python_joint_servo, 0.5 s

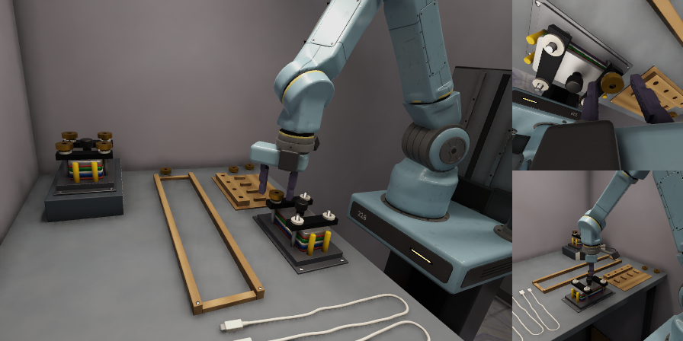R joints 14 27 21 121 -27 41 -39, 479 22 88, 0 0 -100, 73 -68 0, 43. Torso joints 515. Camera 769 461 318, -42 -84 -34, -91 41 11
arm.servo_j([0.243, 0.463, 0.372, 2.109, -0.466, 0.716, -0.679])
arm.gripper.move(0.043)
torso.move(0.515)

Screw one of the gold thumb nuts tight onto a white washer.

arm.servo_j([0.498, 0.508, 0.641, 2.123, -0.694, 0.773, -1.660])
